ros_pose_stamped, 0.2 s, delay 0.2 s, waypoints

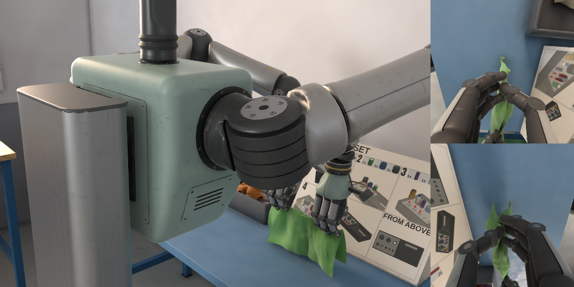R 494 -104 128, -1 0 -100, -100 4 1, 0, tips 0 -6 143, 23 5 144, 0 12 147, -23 4 144. L 501 61 131, 0 0 -100, 100 -4 0, 0, tips 0 5 143, 23 -2 145, 0 -11 148, -23 -2 144. Base. Camera -395 -619 647, 66 69 -30, 73 -68 2
right_pose: {position: {x: 0.4938, y: -0.1038, z: 0.1279}, orientation: {x: 0.694, y: -0.720, z: -0.004, w: 0.004}}
right_gripper: {position: 0.0000}
right_thumb: {thumb_x: 0.0000, thumb_y: -0.0056, thumb_z: 0.1426}
right_index: {index_x: 0.0230, index_y: 0.0053, index_z: 0.1444}
right_middle: {middle_x: 0.0000, middle_y: 0.0118, middle_z: 0.1468}
right_ring: {ring_x: -0.0230, ring_y: 0.0043, ring_z: 0.1444}
left_pose: {position: {x: 0.5013, y: 0.0612, z: 0.1314}, orientation: {x: -0.722, y: -0.692, z: 0.001, w: 0.002}}
left_gripper: {position: 0.0000}
left_thumb: {thumb_x: 0.0000, thumb_y: 0.0052, thumb_z: 0.1432}
left_index: {index_x: 0.0230, index_y: -0.0018, index_z: 0.1445}
left_middle: {middle_x: 0.0000, middle_y: -0.0111, middle_z: 0.1477}
left_ring: {ring_x: -0.0230, ring_y: -0.0020, ring_z: 0.1444}
base: {forward: 0.0000, left: 0.0000, turn_left: 0.000}

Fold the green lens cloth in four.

right_pose: {position: {x: 0.4736, y: -0.1035, z: 0.1110}, orientation: {x: 0.694, y: -0.720, z: -0.003, w: 0.002}}
right_gripper: {position: 0.0004}
right_thumb: {thumb_x: 0.0000, thumb_y: -0.0001, thumb_z: 0.1402}
right_index: {index_x: 0.0230, index_y: 0.0041, index_z: 0.1439}
right_middle: {middle_x: 0.0000, middle_y: 0.0045, middle_z: 0.1442}
right_ring: {ring_x: -0.0230, ring_y: 0.0045, ring_z: 0.1442}
left_pose: {position: {x: 0.4794, y: 0.0627, z: 0.1152}, orientation: {x: -0.722, y: -0.692, z: -0.001, w: 0.000}}
left_gripper: {position: 0.0004}
left_thumb: {thumb_x: 0.0000, thumb_y: -0.0027, thumb_z: 0.1392}
left_index: {index_x: 0.0230, index_y: -0.0016, index_z: 0.1445}
left_middle: {middle_x: 0.0000, middle_y: -0.0012, middle_z: 0.1443}
left_ring: {ring_x: -0.0230, ring_y: -0.0012, ring_z: 0.1436}
base: {forward: -0.0001, left: -0.0001, turn_left: 0.000}
